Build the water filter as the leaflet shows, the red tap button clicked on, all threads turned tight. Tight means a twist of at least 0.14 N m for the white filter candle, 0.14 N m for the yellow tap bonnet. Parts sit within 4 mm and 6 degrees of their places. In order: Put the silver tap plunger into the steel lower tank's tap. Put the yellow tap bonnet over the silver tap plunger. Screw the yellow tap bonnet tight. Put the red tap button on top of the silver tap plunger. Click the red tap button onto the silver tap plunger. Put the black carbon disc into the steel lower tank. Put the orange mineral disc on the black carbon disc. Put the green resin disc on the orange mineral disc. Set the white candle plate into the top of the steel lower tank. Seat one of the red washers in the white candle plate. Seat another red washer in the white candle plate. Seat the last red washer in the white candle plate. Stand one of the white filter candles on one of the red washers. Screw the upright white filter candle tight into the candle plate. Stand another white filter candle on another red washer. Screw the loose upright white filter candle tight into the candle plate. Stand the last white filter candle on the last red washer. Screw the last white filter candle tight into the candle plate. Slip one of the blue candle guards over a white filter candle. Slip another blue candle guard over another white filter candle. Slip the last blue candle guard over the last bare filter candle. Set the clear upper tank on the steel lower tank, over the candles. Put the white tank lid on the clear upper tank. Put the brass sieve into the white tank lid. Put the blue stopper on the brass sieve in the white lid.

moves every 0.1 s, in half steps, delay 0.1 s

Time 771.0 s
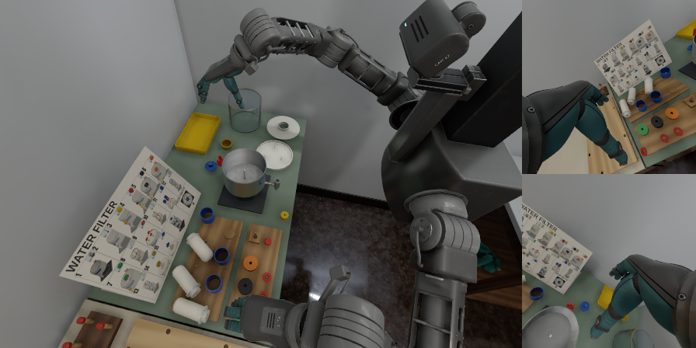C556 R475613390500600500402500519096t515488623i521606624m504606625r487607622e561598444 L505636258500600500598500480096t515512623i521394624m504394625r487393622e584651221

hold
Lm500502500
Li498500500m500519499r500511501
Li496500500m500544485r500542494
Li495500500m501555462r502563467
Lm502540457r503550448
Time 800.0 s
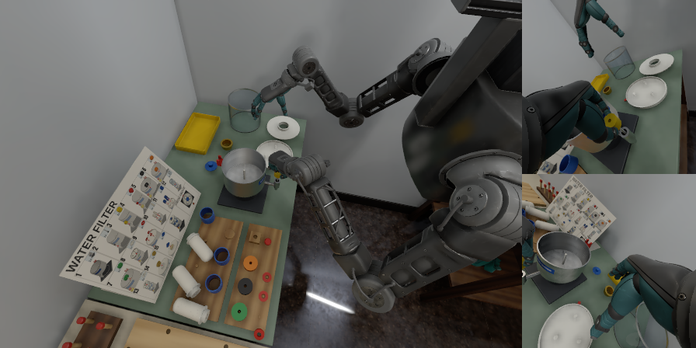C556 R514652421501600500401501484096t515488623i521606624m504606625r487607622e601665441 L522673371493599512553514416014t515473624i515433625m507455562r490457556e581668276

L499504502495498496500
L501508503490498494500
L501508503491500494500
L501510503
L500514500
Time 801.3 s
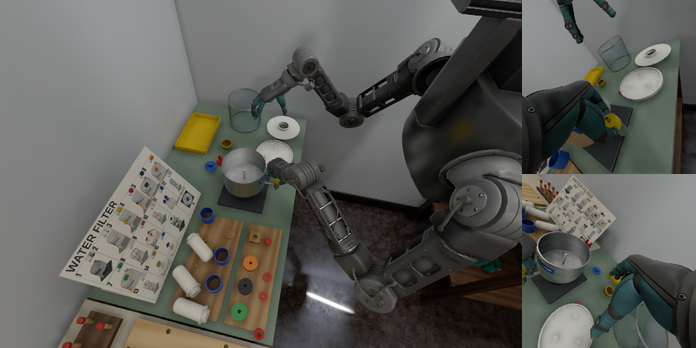C556 R514652421501600500401501484096t515488623i521606624m504606625r487607622e601665441 L522684371496600508553509416014t515473624i515433625m507455563r490457556e583668276

hold
L500502500500506500500
L500500500500518500500t501489497i502512497
L500500500500550500500
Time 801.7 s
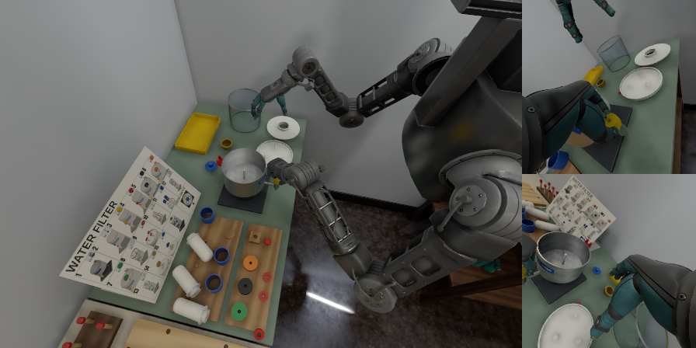C556 R514652421501600500401501484096t515488623i521606624m504606625r487607622e601665441 L523684371496600508551508414014t515473624i515433625m507455563r490457556e581668275

L500502500500582500500i502511497e433468484
L498500499500600500500t501489497
L499500502501606498500t501490498
L499500502501606498500e421460542
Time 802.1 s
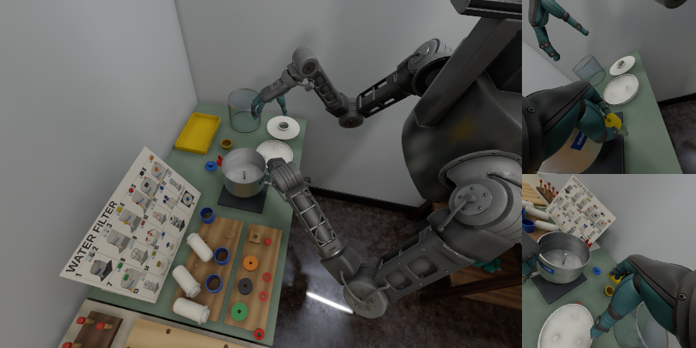C556 R514652421501600500401501484096t515488623i521606624m504606625r487607622e600665441 L522684371500600508506508400014t515473624i515433625m507455563r490457556e571662273

L501498503501606498500
L503498503503606499500
L503498503503598499500
L503498503501564498500
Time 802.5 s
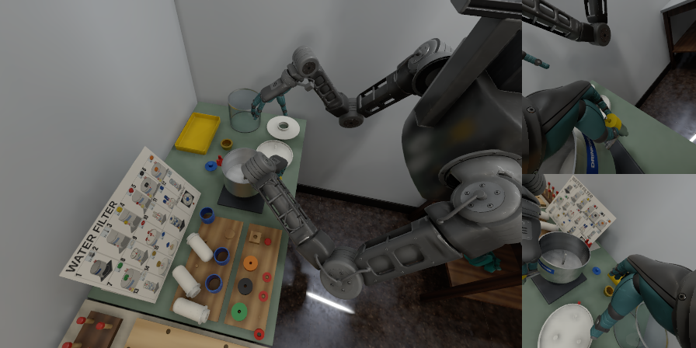C556 R514652421501600500401501484096t515488623i521606624m504606625r487607622e600665441 L522684371505600506436508423015t515474624i515434625m507455563r490457556e555654283

L502498501t500492498i501507498
L501500498504498495500t499497499i500502499
L501502498507482492500t500501500i500499500
L501502498507448494500t500503500i500496500
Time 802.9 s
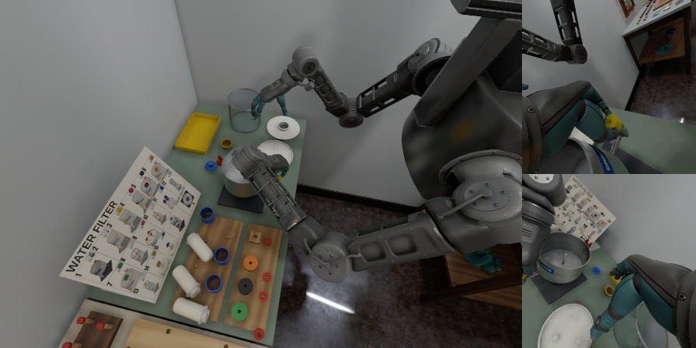C556 R514652421501600500401501484096t515488623i521606624m504606625r487607622e600665441 L522684371510599506419511442016t515475624i515433625m507455563r490457556e551651288

L501502498503414499500t501504500i500495500
L504504495500396500500t500505500i500494500m500501505r500502504
L504502495500392500500m500502507r500503506e585542432
L501500498500392500500t500502500m500502507r500502507
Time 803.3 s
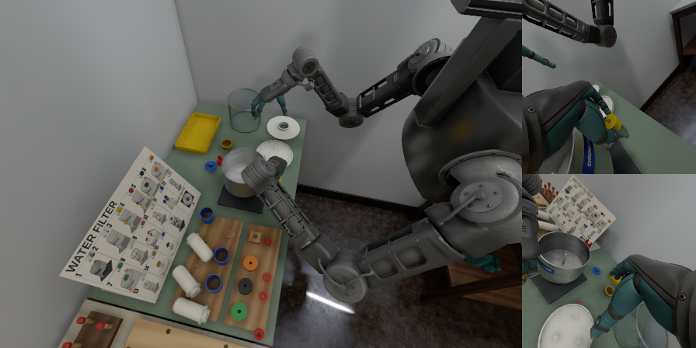C556 R514652421501600500401501484096t515488623i521606624m504606625r487607622e600665441 L523685371505599512465513407024t515480624i515428625m507455565r490459558e565659274

L502500501500394500500i500499500m499500506r500500506e590540469
L502500501501396503500m499500505
L504500501499398502500e593546526
L504500501499398502500r500500501
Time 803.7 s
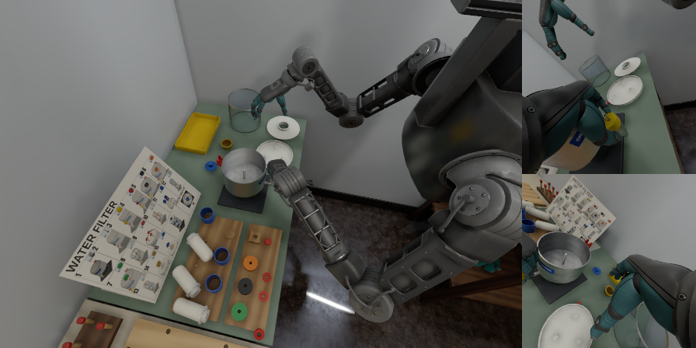C556 R514652421501600500401501484096t515488623i521606624m504606625r487607622e600665441 L523685371495599513538514408025t515481624i515426625m506457573r490460565e583668273

L503502503499398502500t500496500i500503500
L503502503497396501500t500495500i500504500e553526572
L503500503497396501500t500495500i500504500e496508559
L499496502499414502500t500495500i500499500e465498540
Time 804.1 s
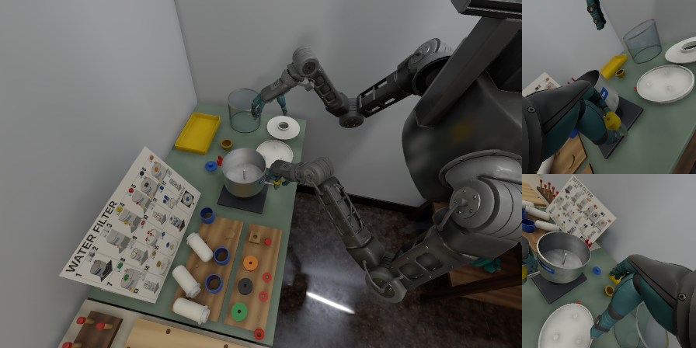C556 R514652421501600500401501484096t515488623i521606624m504606625r487607622e600665441 L523685371489599507589513456020t515477624i515427625m506457574r490460566e594673286

L497496501499440502500t500496500e464496531
L500500500t499500500i500501500
L502502501498500499500t500497499i500506499m500500499r500500499
L501502498498542499500t501492498i501511498m500500497r500500497
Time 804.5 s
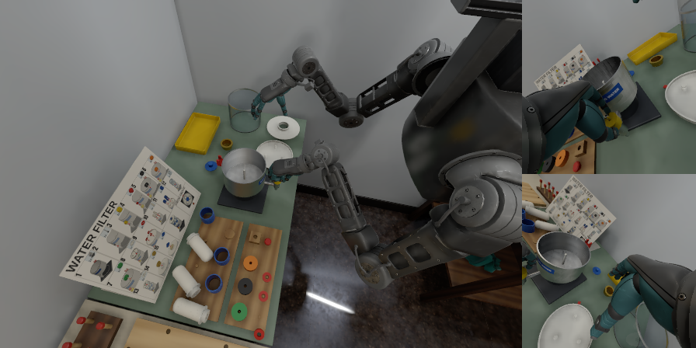C556 R514652421501600500401501484096t515488623i521606624m504606625r487607622e600665441 L523684371487599502599514490017t515474624i515428625m506457574r490460566e589673289

L497500497500584500500t501490498i501511498
L495500496500604500500i501511498m500500497r500500497
L497500497503606499500t500491498m500500497r500500497
L498500499503604499500m500500497
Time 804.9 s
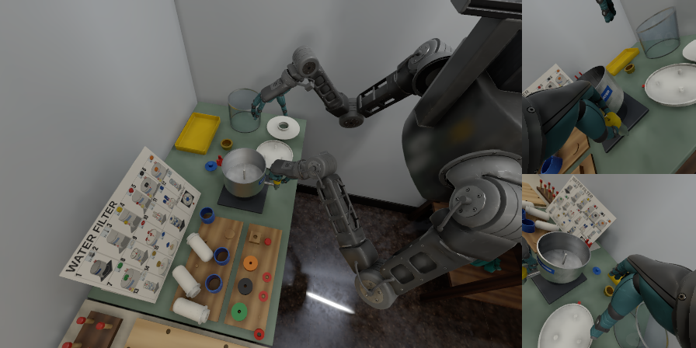C556 R514652421501600500401501484096t515488623i521606624m504606625r487607622e600665441 L523685371489599507583513446013t516471624i515431625m506457571r490460562e583668275

L498498499503602499500m500500497r500500497
L496498500501602498500m500500497e422438469
L496498500501602498500m500500497r500499497
L497498503503604499500
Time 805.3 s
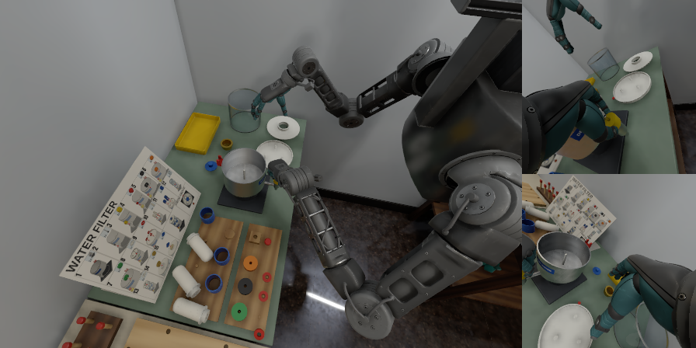C556 R514652421501600500401501484096t515488623i521606624m504606625r487607622e600665441 L523685371496599512527513404013t516472624i515431625m506457567r490460559e568656262

L497498503503608497500m500499498r500499498
L499496504501612496500
L500496506501614498500
L502496507503604499500m500499499r500498499
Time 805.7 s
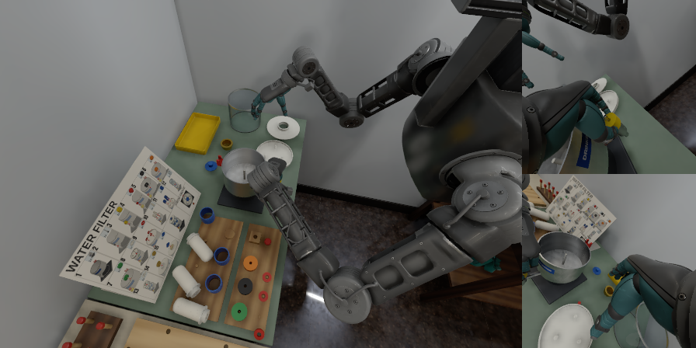C556 R514652421501600500401501484096t515488623i521606624m504606625r487607622e601665441 L522685371508599511445513417013t516472624i515432625m506456564r490458556e550646276

L502496505503566499500
hold
Lt498488497i501507499
L502498501
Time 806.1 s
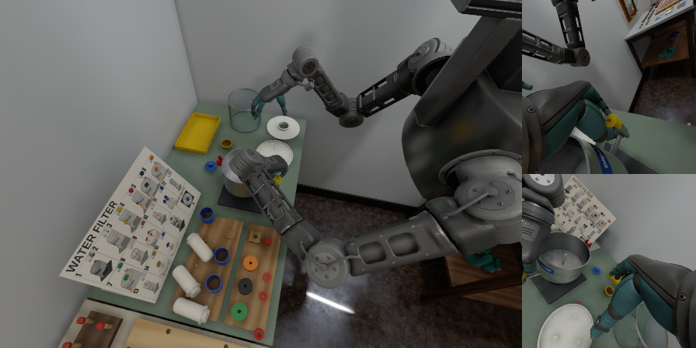C556 R514652421501600500401501484096t515488623i521606624m504606625r487607622e601665441 L522685371512599508418515445015t516474624i515433625m506455563r490456555e545643285

Lt499492498i501505499
L501498503500494500500t500498499i500502499
L501500503500480500500t501502500i500499500e505502476
L502500501499444502500t501503500i500496500
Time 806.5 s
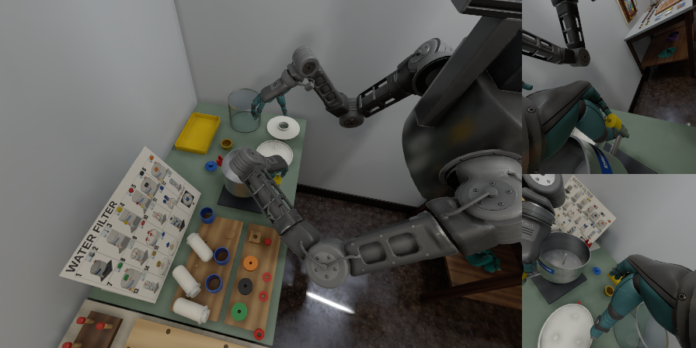C556 R514652421501600500401501484096t515488623i521606624m504606625r487607622e601665441 L522685371512599508419515443016t515475624i515433625m506455563r490456555e546644283

R500500500 L501502496497412501500t501505500i500494500m500500501
L504502495500396500500t500506500m500501505r500502504
L503502497500392500500t499504500i500497500m500502507r500503506
L503500499502396501500t499501500m500501508r500502507
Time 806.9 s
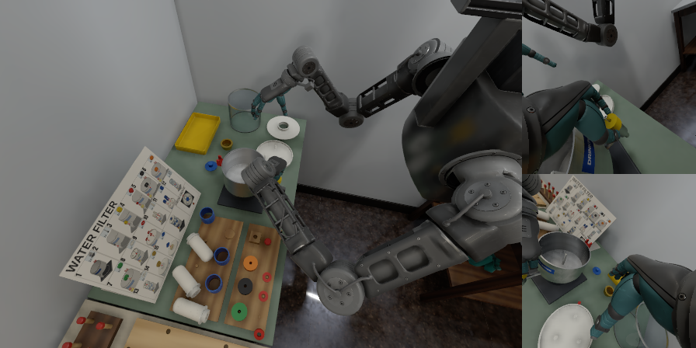C556 R514652421501600500401501484096t515488623i521606624m504606625r487607622e600665441 L523685371505599512467513407024t516481624i515427625m506456566r490458558e556648266

L503500499502400501500m500500506r500501506e561526455
L504502500500404500500
L504500501499402502500m500500502r500500503
L501500503501400503500e573566539
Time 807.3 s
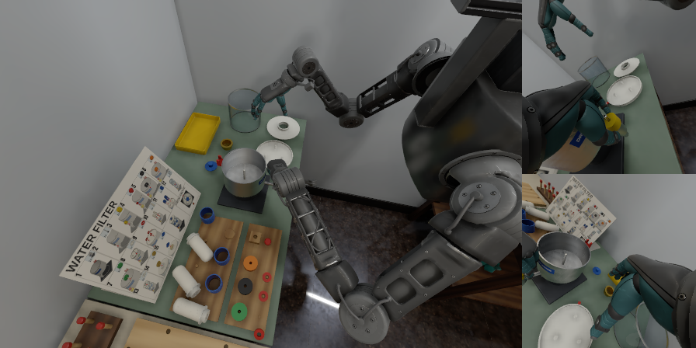C556 R514652421501600500401501484096t515488623i521606624m504606625r487607622e600665441 L523685371496599512535513407025t515481624i515426625m506456573r490460565e568655261

L501500503501398503500t500498500r500500501
L504502501499396502500t500495500i500504500
L501500503497394501500t500495500
L501500503498408499500t500495500i500504500
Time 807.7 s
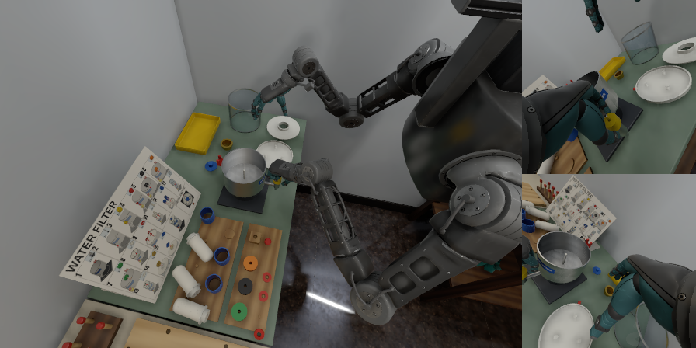C556 R514652421501600500401501484096t515488623i521606624m504606625r487607622e600665441 L523685371488599507587514453021t515478624i515428625m506457574r490459566e583669277

L504500501498434499500t500496500i500504500
L503502499497466501500t500496500
L501502498497494501500i500504500
L499502497498534499500t500497499i500503499e480488458
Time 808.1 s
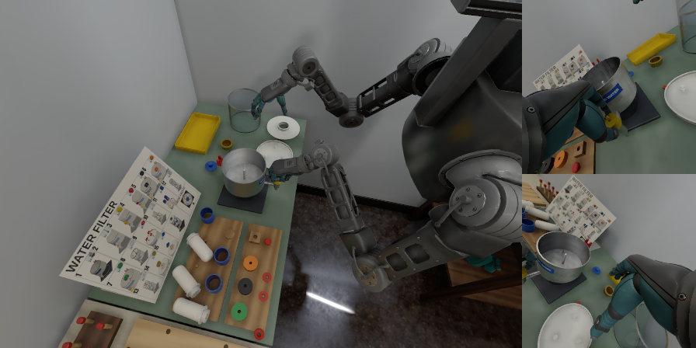C556 R514652421501600500401501484096t515488623i521606624m504606625r487607622e600665441 L523684371486599502599514491015t515473625i515431625m506457574r490459566e586672288

L499502497498578499500t500494498i501507498m500500498r500500498
L498500495500602500500t500490497i501511497m500500497r500500497
L497500497500606500500i501510498m500500497r500500497
L498500499501604498500m500500497r500500497
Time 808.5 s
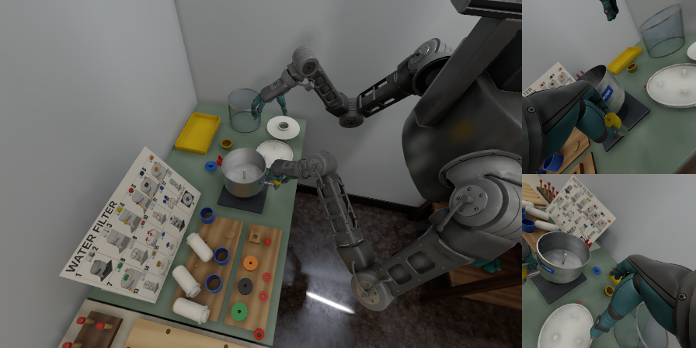C556 R514652421501600500401501484096t515488623i521606624m504606625r487607622e600665441 L523685371488599507585513449013t516472624i515431625m506457572r490459564e580667274

L496498499501602498500m500500497r500500497
L496498499503602499500m500500497r500500497
L496498500503600499500
L495498502503600497500i502510498m500500497r500499497
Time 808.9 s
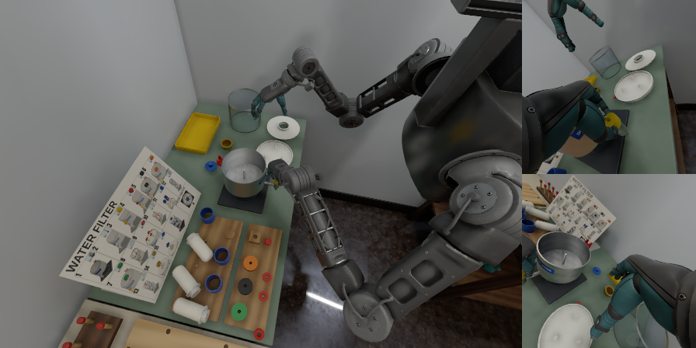C556 R514652421501600500401501484096t515488623i521606624m504606625r487607622e601665441 L523685371497599512522513403013t515472624i515431625m506457568r490459560e562650260

L497498503501604496500
L499496504503610499500m500500497r500499497
L498496506503614499500
L500496506501612498500
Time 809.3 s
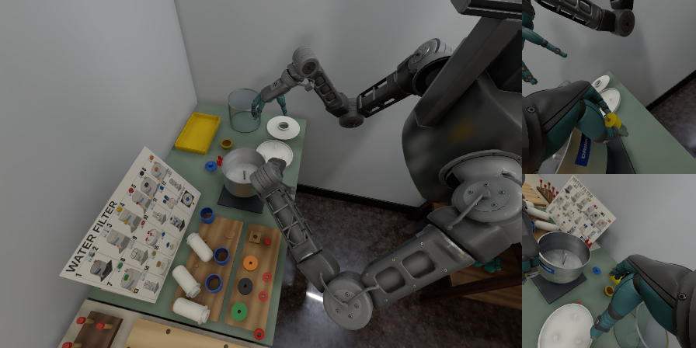C556 R514652421501600500401501484096t515488623i521606624m504606625r487607622e600665441 L522685371507599512451514414013t515472624i516432625m506457565r490458557e549644273

L500496504501580498500m500499499r500499499
Lt500491498i500508498m500499499
L502498501500502500500t499496499i500503499
L502498501500488500500t499500500i500499500m500501501r500501501
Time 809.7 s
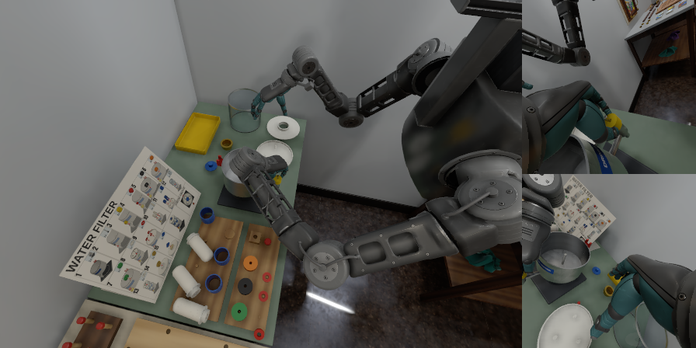C556 R514652421501600500401501484096t515488623i521606624m504606625r487607622e600665441 L522685371512599508418514444014t516474624i515433625m506456563r490457556e544641283

L502498501500458500500t500502500i501496500m500501501
L501500498498422499500t500503499i500494500
L504502495498398499500i500496500
L504502495500392500500t500502500
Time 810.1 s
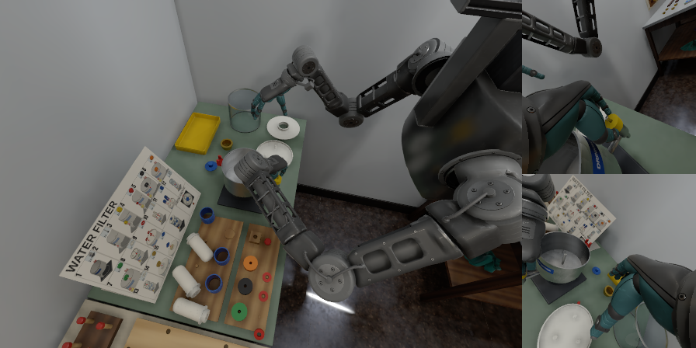C556 R514652421501600500401501484096t515488623i521606624m504606625r487607622e600665441 L522685371508599511445514418019t515477624i516428625m506457564r490458557e551645270

L503500499501396503500t500503500i500499500m500500504r500501503
L502500501501402503500t500502501m500500506r500501505
L502500501500406500500i499498500m500500506r500501506e555532474
L502502501500406500500t500501500m500500506r500501506
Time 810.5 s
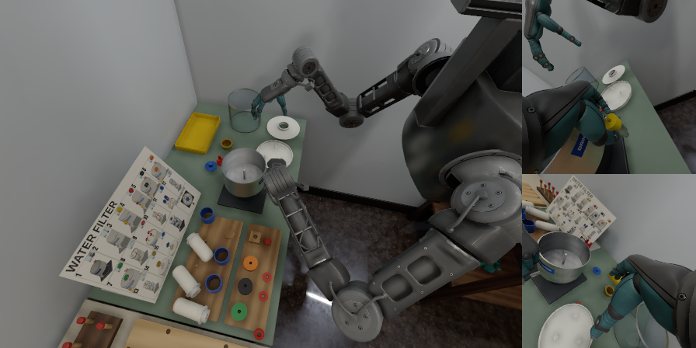C556 R514652421501600500401501484096t515488623i521606624m504606625r487607622e600665441 L523685371498599513513513402023t515480624i516427625m506457569r490459560e562649259

L503502503502402501500t500501500r500500504
L503500503501396503500
L502500501499392502500t500495500i500509500r500500501
L502500501500392500500t500495500r500500501
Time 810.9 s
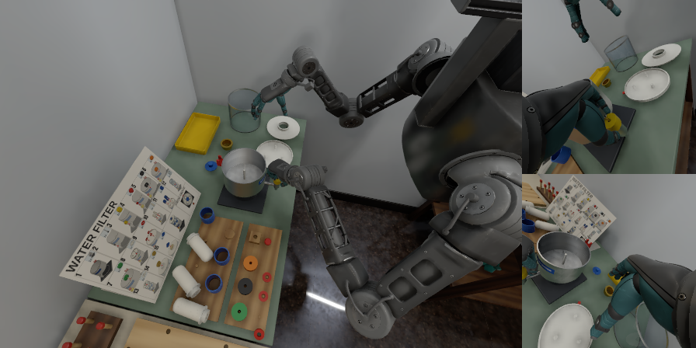C556 R514652421501600500401501484096t515488623i521606624m504606625r487607622e601665441 L523685371491599511566514426024t515481624i515425625m506457573r490460565e572659264

L503502503498402499500i500504500
L504502501497426501500t500497500i500499500
L504502501497456501500t500497500
L501502498498486499500t500496500
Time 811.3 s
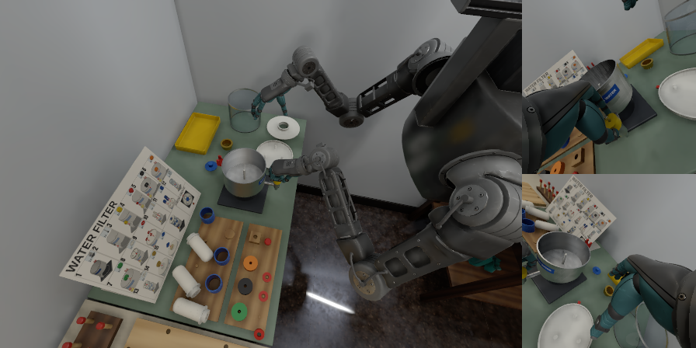C556 R514652421501600500401501484096t515488623i521606624m504606625r487607622e600665441 L523684371486599503598514487017t515475624i515430625m506457574r490460566e583670286

L499502497498520499500t500498500i500504500
L496502499498564499500t500494499i501509499m500500498r500500498
L497502497498598499500t501490497i502513497m500500497r500500497e452456391
L498500495500610500500m500500497r500500497
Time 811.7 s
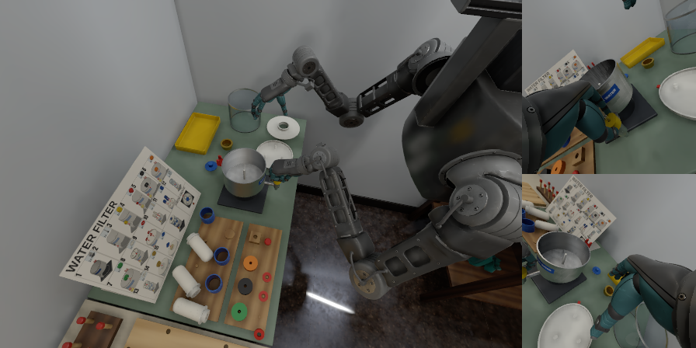C556 R514652421501600500401501484096t515488623i521606624m504606625r487607622e601665441 L523685372487599505592514463014t515473624i515432626m506457572r490460565e579666274

L497500497500608500500t500489497i501512497m500500497r500500497
L498498499501602498500i501512497m500500497r500500497
L496498499501598498500m500500497r500500497
L496498499503596497500m500500497r500500497
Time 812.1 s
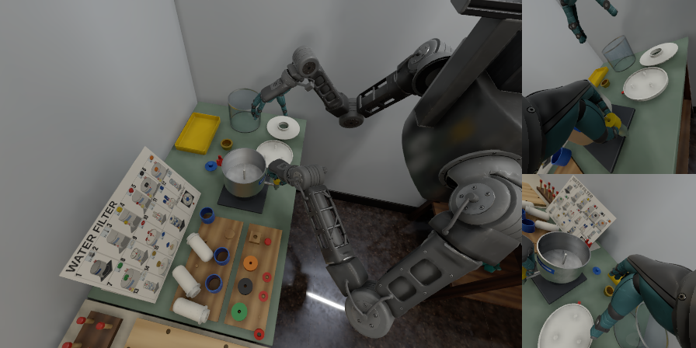C556 R514652421501600500401501484096t515488623i521606624m504606625r487607622e600665441 L523685371494599511542513410013t516473624i515432625m506457568r490460561e565652259

L496498500503596497500
L496498500501600498500m500500497r500499497
L497496503501606498500
L497496503503612499500
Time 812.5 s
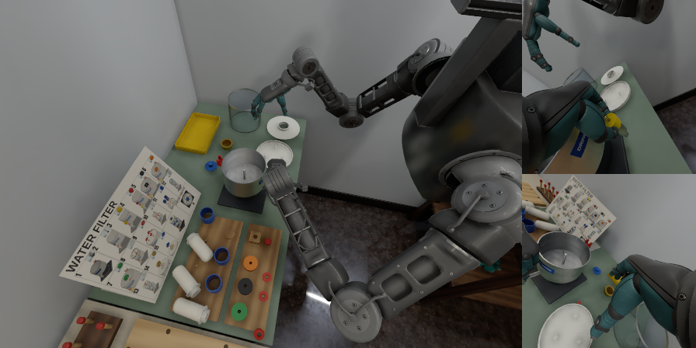C556 R514652421501600500401501484096t515488623i521606624m504606625r487607622e600665441 L523685371503599512476513404013t516473624i515432625m507457565r490459558e552644265

L499496504503616499500m500499498r500499499
L500496504501596498500
L500494504501554498500
hold
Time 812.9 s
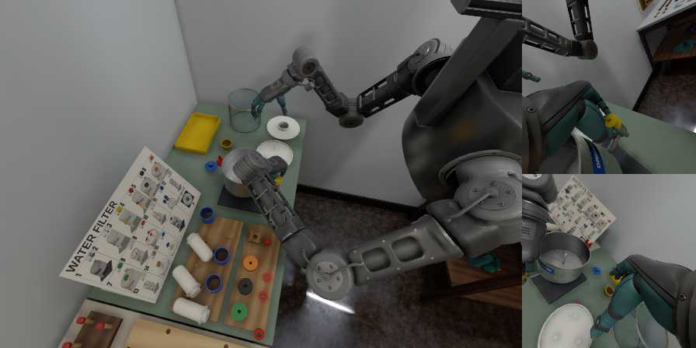C556 R514652421501600500401501484096t515488623i521606624m504606625r487607622e600665441 L522685371511599509423514438014t516473624i515433625m507456563r490458556e544641280

hold
hold
L499496502500494500500t499494499i501506499
L499498502500484500500t500499500i500501500
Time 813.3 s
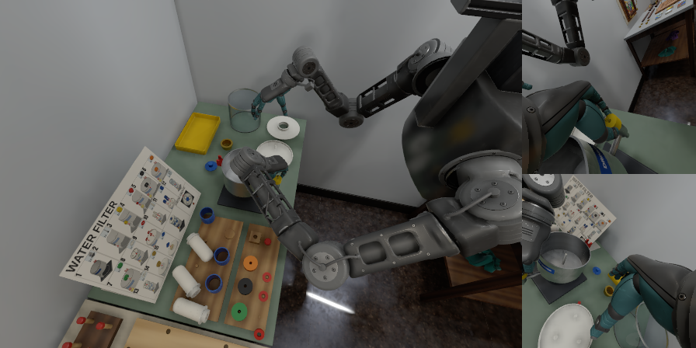C556 R514652421501600500401501484096t515488623i521606624m504606625r487607622e600665441 L522685371512599508418514444014t516474624i515434625m507456563r490458556e543640282

L500498500500450500500t500502500i500498500
L501500498500416500500t500503500i500496500
L502502494500396500500t500505500i500493500m500500502r500501502
L504502495500394500500i500494500m500501506r500501505
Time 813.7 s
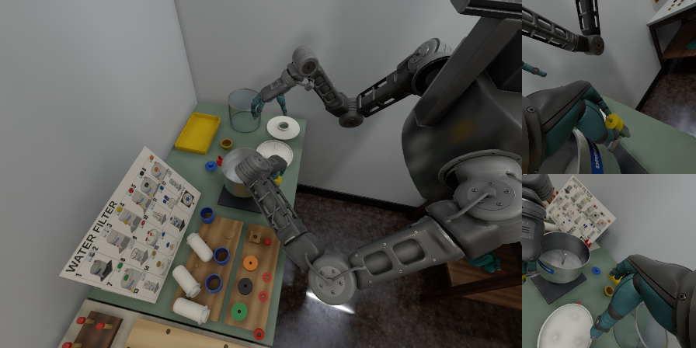C556 R514652421501600500401501484096t515488623i521606624m504606625r487607622e600665441 L522685371507599512448514416019t516477624i515430625m507456563r490458556e550644268

L503502499500400500500t499503500m500500507r500501505
L502502501500408500500i500499500m500500506r500501506
L504502501500410500500m500500506r500501505e551530475
L504500501502408501500
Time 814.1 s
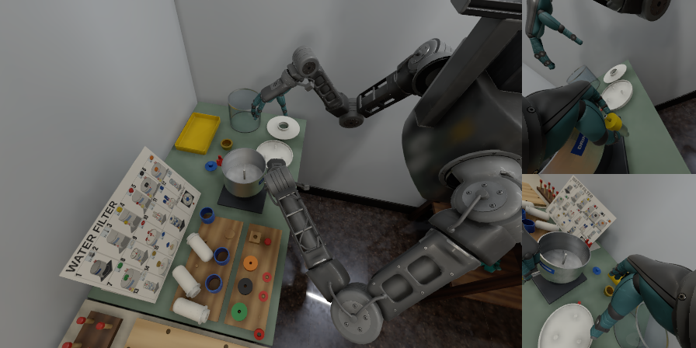C556 R514652421501600500401501484096t515488623i521606624m504606625r487607622e600665441 L522685371499599513507513401025t515481624i515426625m507456570r490459562e558646259

L504500501502404501500r500500502
L502502501499398502500
L499502502499394502500t500495500i500505500
L501500503499392502500
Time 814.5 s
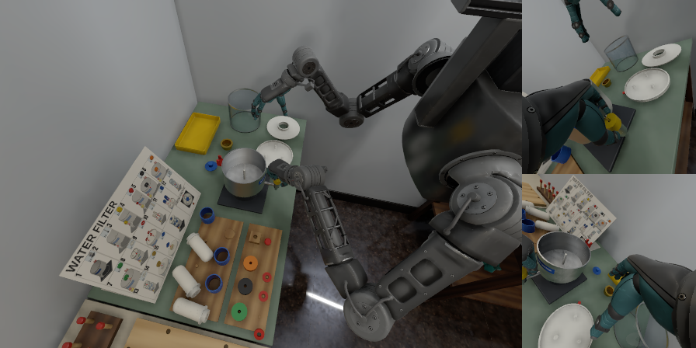C556 R514652421501600500401501484096t515488623i521606624m504606625r487607622e601665441 L523685371490599510573514433024t515481624i515426625m507457574r490460566e573661267

L502500501500400500500t500495500i500505500
L504502501498426499500t500495500i500505500
L502502501496456499500t500496500i500505500
L501502498496486500500t500497499i500505499
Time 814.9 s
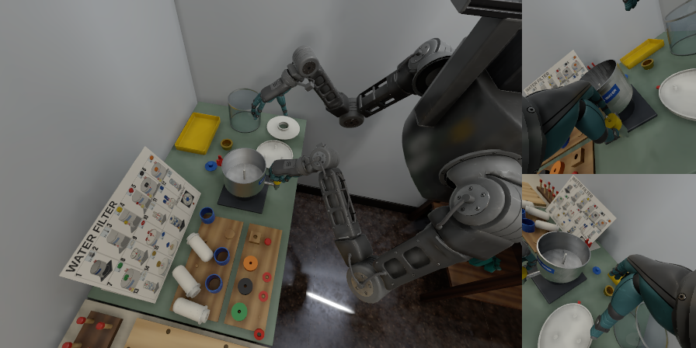C556 R514652421501600500401501484096t515488623i521606624m504606625r487607622e601665441 L523684371486599503598514487015t515474625i515431626m507457574r490460566e581669284

L501502498497520501500t500493498i501508498m500500498r500500498
L499502497498564499500t501490497i502511497m500500497r500500497
L497502497499596497500m500500497r500500497e455452390
L497500497501610498500t501490498i502512497m500500497r500500497
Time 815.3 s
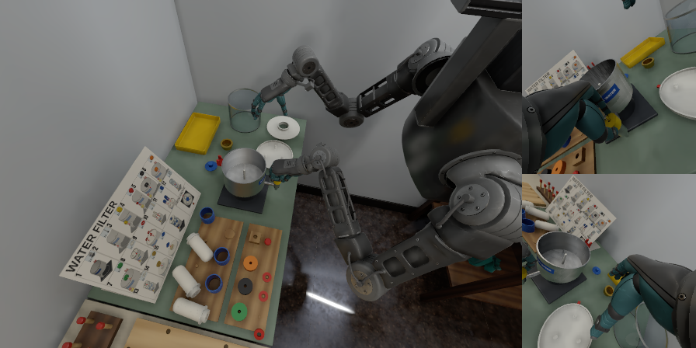C556 R514652421501600500401501484096t515488623i521606624m504606625r487607622e601665441 L523685371487599505592514463013t515473624i515432625m507457572r490460564e576665273

L498500499501610498500m500500497r500500497
L498500499503604499500m500500497r500500497
L498500499503598499500m500500497r500500497
L498500499501594498500
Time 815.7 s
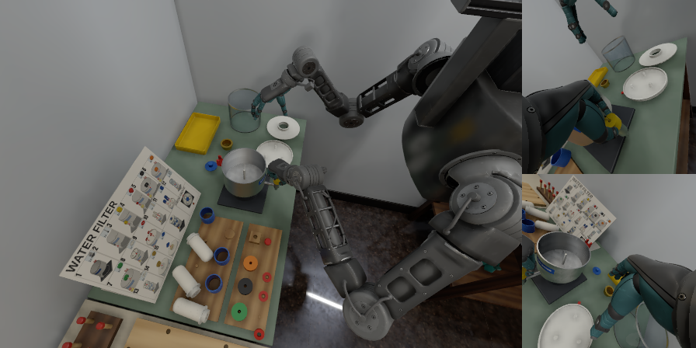C556 R514652421501600500401501484096t515488623i521606624m504606625r487607622e601665441 L523685371494599512542513410013t516473624i515433625m507456568r490460560e563649258

L497500501501594498500m500500497r500499498
L497500501501596498500
L497498501501602496500
L499498504501608498500m500499498r500499499
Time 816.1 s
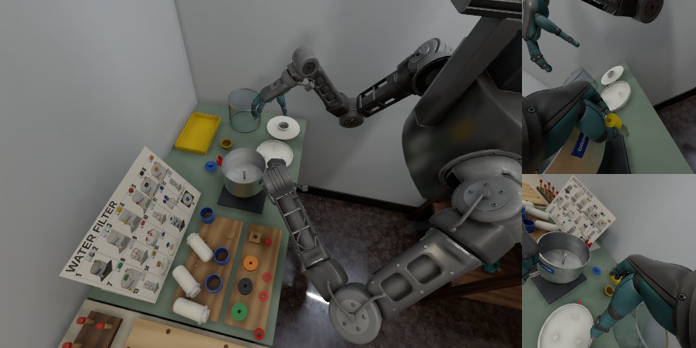C556 R514652421501600500401501484096t515488623i521606624m504606625r487607622e601665441 L522685371503599513477513404013t516473624i515433625m507456565r490459558e551642264

L499498504501612498500
L500498504501598498500
L501496503501558498500t500489497r500499499
L502498501500518500500t500493499i501506499
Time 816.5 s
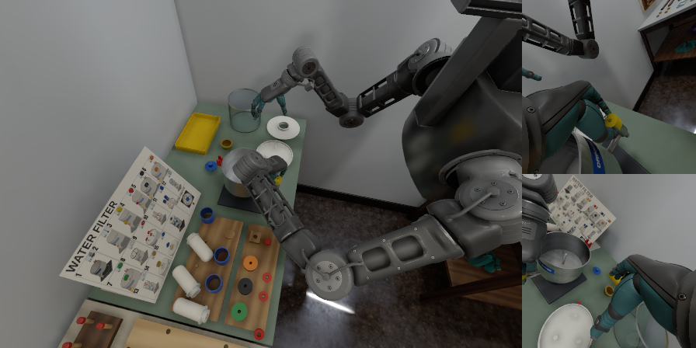C556 R514652421501600500401501484096t515488623i521606624m504606625r487607622e600665441 L522685371512599508420514442014t516474624i515434625m507455563r490458557e542639282

L502498501500494500500t499498500i500501500r500501500
L500500500500474500500t500501500i500498500r500501501
L501502498499438502500t500503500i500496500
L501502496499408502500t500505500i500493500m500500502r500500502
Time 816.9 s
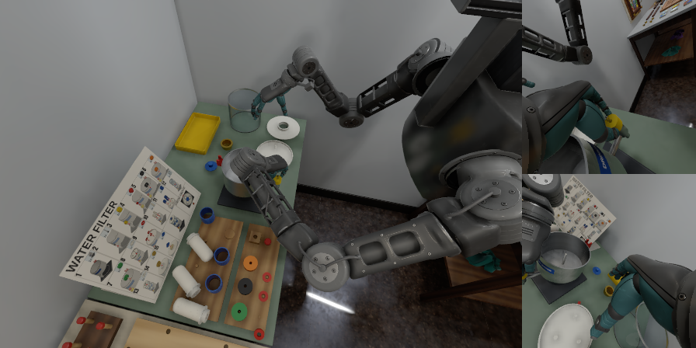C556 R514652421501600500401501484096t515488623i521606624m504606625r487607622e601665441 L522685371511599509426514435017t516476625i515432625m507455563r490458557e545640277

L504502495500394500500t500505500m500501506r500501505
L503500497502394501500r500501505
L502500501502400501500m499500506r500501506e562530441
L502500501502404501500m499500506e564542467
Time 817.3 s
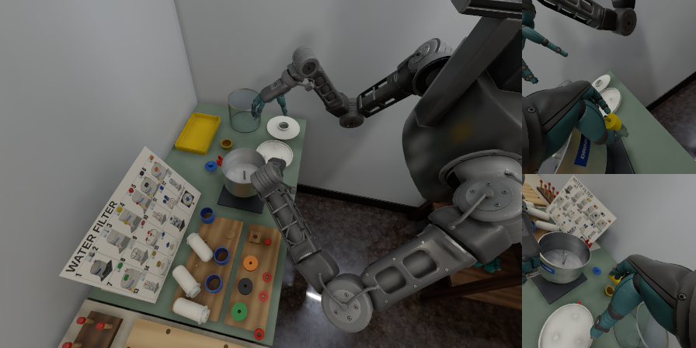C556 R514652421501600500401501484096t515488623i521606624m504606625r487607622e601665441 L522685371502599513488513402025t515481625i515426625m507456569r490459562e556644260

L504502501500406500500r500500503
L504500501499406502500m500500502
L502500501499402502500m500500501r500500501e567570537
L502500501501396503500t500497500i500503500
